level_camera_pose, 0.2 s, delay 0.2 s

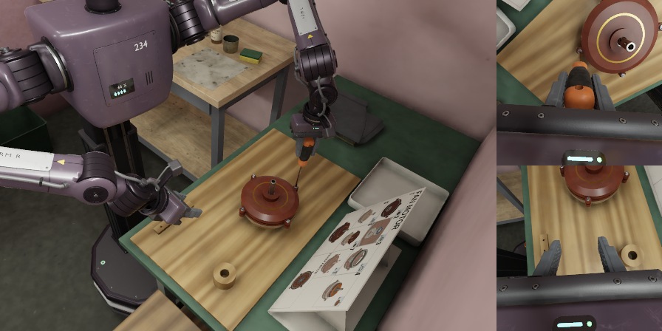R -88 713 539, 48 74 47, 70 0 -71, 52. L 220 696 738, 0 100 0, -99 0 -15, 32. Base. Camera 924, 6 72 69, 100 -8 0
R478678385548574547570500429052 L555674435500600500401500485032 B500500500

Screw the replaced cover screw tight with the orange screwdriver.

L555675434500600500424500564000
